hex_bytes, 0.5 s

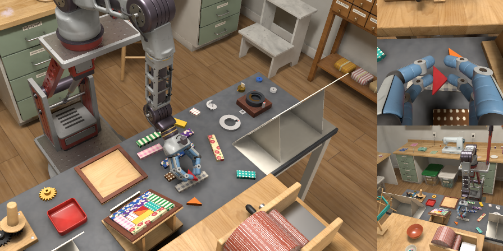R 62 1133 868, 49 63 -60, -78 1 -63, 13, tips 18 -15 145, 18 14 145, -18 20 147, -18 -20 147. Base. Camera 1200, 3 72 70, 100 -5 0

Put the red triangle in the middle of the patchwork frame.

6EB9F36474787ECAE2E57800800800800800800800800800800800800800800800
